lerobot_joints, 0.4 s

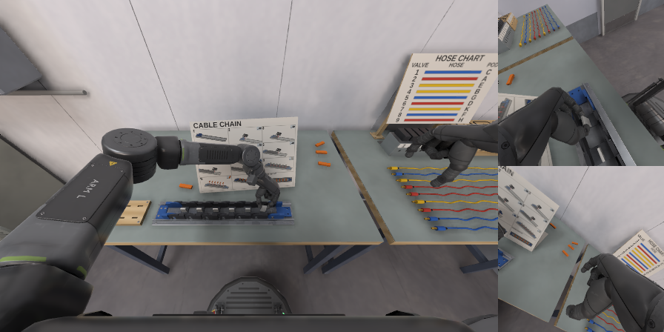R joints 145 99 -113 129 -96 87 -150, 328 -404 336, 0 0 -100, 100 0 0, 50, tips 15 3 124, 15 91 125, 7 44 74, -10 40 66, -22 39 59. L joints 83 9 -111 75 120 -51 -34, 385 -62 49, -30 18 -94, 2 98 18, 7, tips 15 -31 124, 15 -60 126, 6 -45 63, -10 -43 56, -22 -42 51. Torso joints 395. Base. Head 0 48. Camera 70 -3 625, 67 0 -74, 0 -100 0
{"right_j1.pos": 144.5, "right_j2.pos": 99.4, "right_j3.pos": -113.1, "right_j4.pos": 128.6, "right_j5.pos": -96.0, "right_j6.pos": 87.3, "right_j7.pos": -150.2, "right_grip.pos": 52, "right_thumb_x.pos": 14.9, "right_thumb_y.pos": 2.8, "right_thumb_z.pos": 124.4, "right_index_x.pos": 15.3, "right_index_y.pos": 90.8, "right_index_z.pos": 125.5, "right_middle_x.pos": 6.6, "right_middle_y.pos": 44.0, "right_middle_z.pos": 74.1, "right_ring_x.pos": -9.7, "right_ring_y.pos": 40.2, "right_ring_z.pos": 65.7, "right_little_x.pos": -21.5, "right_little_y.pos": 39.3, "right_little_z.pos": 59.5, "left_j1.pos": 82.5, "left_j2.pos": 9.2, "left_j3.pos": -110.9, "left_j4.pos": 74.6, "left_j5.pos": 120.1, "left_j6.pos": -50.9, "left_j7.pos": -33.9, "left_grip.pos": 7, "left_thumb_x.pos": 14.9, "left_thumb_y.pos": -30.7, "left_thumb_z.pos": 124.1, "left_index_x.pos": 15.5, "left_index_y.pos": -60.2, "left_index_z.pos": 125.8, "left_middle_x.pos": 6.4, "left_middle_y.pos": -44.8, "left_middle_z.pos": 62.6, "left_ring_x.pos": -9.9, "left_ring_y.pos": -42.8, "left_ring_z.pos": 56.2, "left_little_x.pos": -21.8, "left_little_y.pos": -41.5, "left_little_z.pos": 50.7, "t1.pos": 395.0, "forward.pos": 0.0, "left.pos": 0.0, "turn_left.pos": 0.0, "pan.pos": 0.0, "tilt.pos": 48.0}

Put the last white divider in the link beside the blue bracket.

{"right_j1.pos": 144.6, "right_j2.pos": 99.4, "right_j3.pos": -113.0, "right_j4.pos": 128.6, "right_j5.pos": -95.9, "right_j6.pos": 87.4, "right_j7.pos": -150.2, "right_grip.pos": 52, "right_thumb_x.pos": 15.0, "right_thumb_y.pos": 2.9, "right_thumb_z.pos": 124.4, "right_index_x.pos": 15.3, "right_index_y.pos": 91.3, "right_index_z.pos": 125.4, "right_middle_x.pos": 6.6, "right_middle_y.pos": 44.0, "right_middle_z.pos": 74.2, "right_ring_x.pos": -9.8, "right_ring_y.pos": 39.5, "right_ring_z.pos": 65.1, "right_little_x.pos": -21.4, "right_little_y.pos": 38.9, "right_little_z.pos": 59.8, "left_j1.pos": 83.6, "left_j2.pos": 8.4, "left_j3.pos": -112.7, "left_j4.pos": 75.1, "left_j5.pos": 120.0, "left_j6.pos": -48.6, "left_j7.pos": -33.6, "left_grip.pos": 0, "left_thumb_x.pos": 16.7, "left_thumb_y.pos": -45.4, "left_thumb_z.pos": 119.5, "left_index_x.pos": 17.9, "left_index_y.pos": -45.1, "left_index_z.pos": 120.7, "left_middle_x.pos": 6.3, "left_middle_y.pos": -45.0, "left_middle_z.pos": 63.4, "left_ring_x.pos": -10.1, "left_ring_y.pos": -42.6, "left_ring_z.pos": 56.0, "left_little_x.pos": -21.4, "left_little_y.pos": -41.5, "left_little_z.pos": 50.7, "t1.pos": 394.0, "forward.pos": 0.0, "left.pos": 0.0, "turn_left.pos": 0.0, "pan.pos": 0.0, "tilt.pos": 47.9}
